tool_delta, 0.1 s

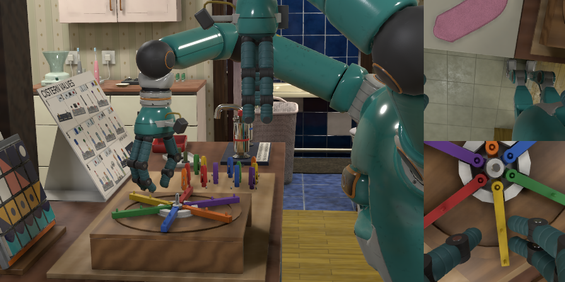R -113 342 1261, -2 100 -4, -68 -4 -73, 25, tips 0 -21 146, 12 21 147, -12 21 147. L 60 141 925, 0 100 0, 5 0 100, 126, tips 0 75 145, 12 -74 147, -12 -74 147. Base. Camera 466, 0 20 98, 100 2 0

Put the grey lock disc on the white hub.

R502467491501499517533t500484500i500517500m500517500 L500500500 B500500500
